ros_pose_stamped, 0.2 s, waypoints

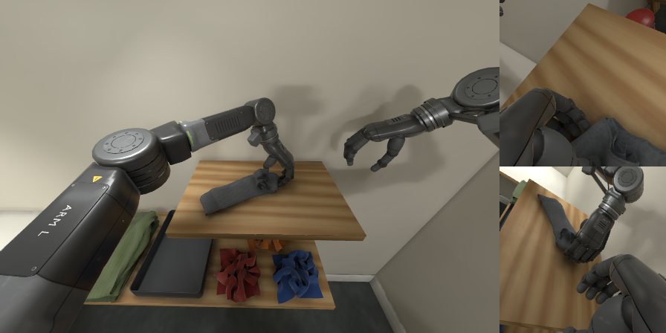R 444 -302 457, 5 12 -99, 34 93 13, 44, tips 15 17 125, 21 77 125, 4 76 126, -12 77 122, -28 79 109. L 501 -80 352, 5 21 -98, 23 95 21, 33, tips 15 -23 125, 21 -71 125, 4 -71 125, -13 -72 121, -28 -73 109. Base. Head 0 35. Camera 80 -3 707, 81 0 -58, 0 -100 0
right_pose: {position: {x: 0.4444, y: -0.3019, z: 0.4570}, orientation: {x: 0.174, y: 0.982, z: 0.065, w: 0.015}}
right_gripper: {position: 0.0442}
right_thumb: {thumb_x: 0.0155, thumb_y: 0.0172, thumb_z: 0.1245}
right_index: {index_x: 0.0212, index_y: 0.0765, index_z: 0.1255}
right_middle: {middle_x: 0.0038, middle_y: 0.0763, middle_z: 0.1256}
right_ring: {ring_x: -0.0125, ring_y: 0.0770, ring_z: 0.1220}
right_little: {little_x: -0.0280, little_y: 0.0791, little_z: 0.1092}
left_pose: {position: {x: 0.5011, y: -0.0803, z: 0.3520}, orientation: {x: 0.120, y: 0.987, z: 0.107, w: 0.015}}
left_gripper: {position: 0.0328}
left_thumb: {thumb_x: 0.0147, thumb_y: -0.0232, thumb_z: 0.1252}
left_index: {index_x: 0.0211, index_y: -0.0708, index_z: 0.1255}
left_middle: {middle_x: 0.0040, middle_y: -0.0713, middle_z: 0.1254}
left_ring: {ring_x: -0.0125, ring_y: -0.0715, ring_z: 0.1214}
left_little: {little_x: -0.0275, little_y: -0.0735, little_z: 0.1089}
base: {forward: 0.0000, left: 0.0000, turn_left: 0.000}
head: {pan: 0.001, tilt: 0.618}

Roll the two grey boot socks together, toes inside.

right_pose: {position: {x: 0.4444, y: -0.3021, z: 0.4569}, orientation: {x: 0.174, y: 0.983, z: 0.065, w: 0.015}}
right_gripper: {position: 0.0441}
right_thumb: {thumb_x: 0.0153, thumb_y: 0.0175, thumb_z: 0.1245}
right_index: {index_x: 0.0204, index_y: 0.0758, index_z: 0.1255}
right_middle: {middle_x: 0.0037, middle_y: 0.0763, middle_z: 0.1256}
right_ring: {ring_x: -0.0125, ring_y: 0.0768, ring_z: 0.1220}
right_little: {little_x: -0.0273, little_y: 0.0796, little_z: 0.1093}
left_pose: {position: {x: 0.5024, y: -0.0776, z: 0.3508}, orientation: {x: 0.124, y: 0.986, z: 0.107, w: 0.015}}
left_gripper: {position: 0.0217}
left_thumb: {thumb_x: 0.0147, thumb_y: -0.0312, thumb_z: 0.1242}
left_index: {index_x: 0.0211, index_y: -0.0658, index_z: 0.1255}
left_middle: {middle_x: 0.0040, middle_y: -0.0663, middle_z: 0.1254}
left_ring: {ring_x: -0.0125, ring_y: -0.0665, ring_z: 0.1214}
left_little: {little_x: -0.0275, little_y: -0.0685, little_z: 0.1089}
base: {forward: 0.0000, left: 0.0001, turn_left: 0.000}
